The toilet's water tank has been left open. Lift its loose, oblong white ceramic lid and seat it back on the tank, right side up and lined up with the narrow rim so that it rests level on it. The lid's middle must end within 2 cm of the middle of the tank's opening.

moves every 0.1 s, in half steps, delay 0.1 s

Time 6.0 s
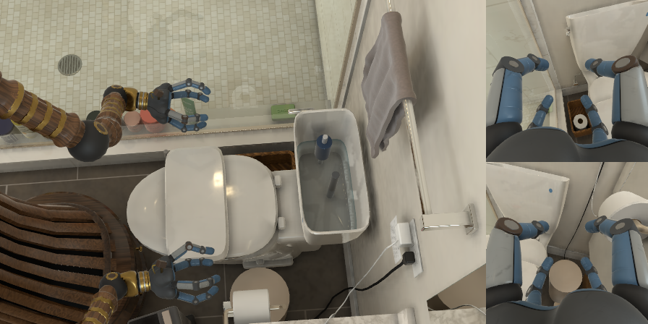C568 R452945345597517519506557418100t500441679i560500679m500560679r440500679e366857262 L444945478598517494505443418100t500560679i559500679m500441679r441500679e379855412

R498540501e501542502 L500540500e501540502
R500540500e501542502 L499540498e500542500
R499538498e500542500 L497540499e500542500
R497538499e500540500 L498538501e501542502
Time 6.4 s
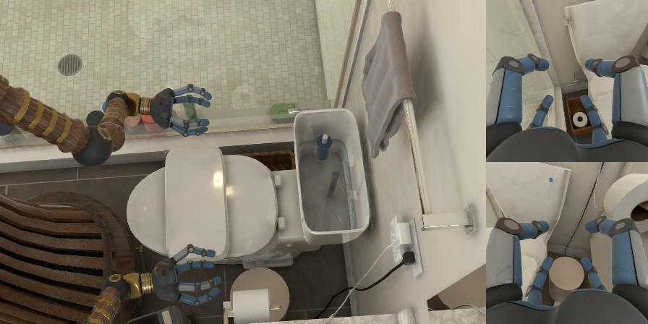C568 R452954345597517519506557418100t500441679i560500679m500560679r440500679e366866262 L444954478598517494505443418100t500560679i559500679m500441679r441500679e379864412

R498538501e501540502 L498538501e500540500
R498532501e501538497 L500532500e503538496
R500522500e503532494 L500522500e506530494
R499512498e503518496 L499510498e505518497
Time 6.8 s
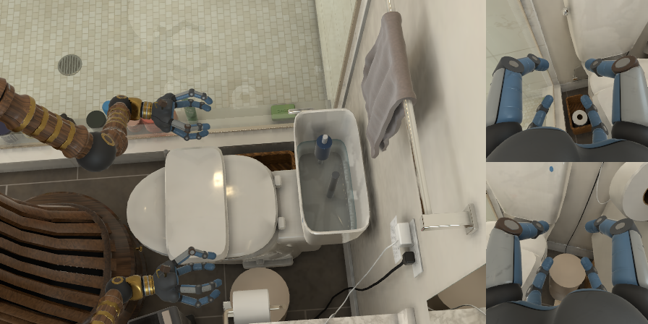C568 R452961345597517519506557418100t500441679i560500679m500560679r440500679e366875261 L444962478598517494505443418100t500560679i559500679m500441679r441500679e379873412

L497504499
hold
hold
hold
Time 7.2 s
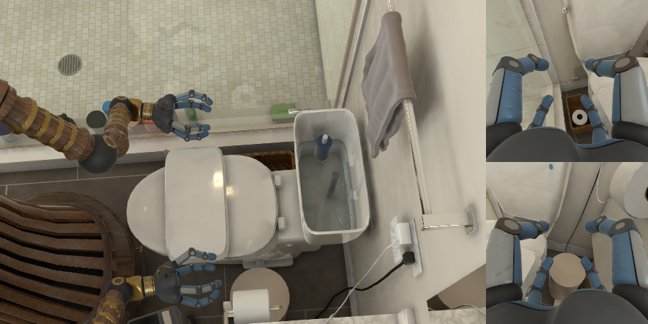C568 R452962345597517519506557418100t500441679i560500679m500560679r440500679e366877260 L443962478598517494505443418100t500560679i559500679m500441679r441500679e380875411

hold
R499504503 L500504500
R500512504 L502512499
R501522506 L502522499
R502534508 L503532496
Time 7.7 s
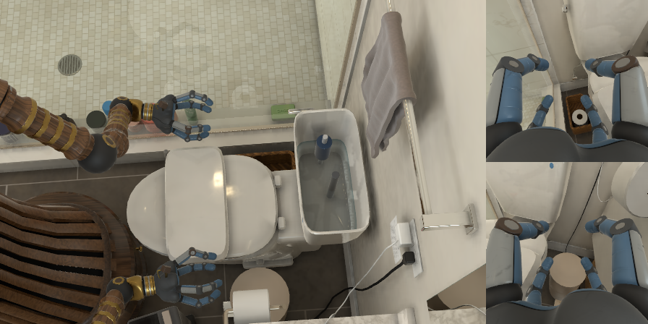C568 R452964346597517519506557418100t500441679i560500679m500560679r440500679e366877262 L444964478598517494505443418100t500560679i559500679m500441679r441500679e379875412

R502542508 L502542495
R501546506 L500548496
R498544505 L500546496
R498538505 L500538496
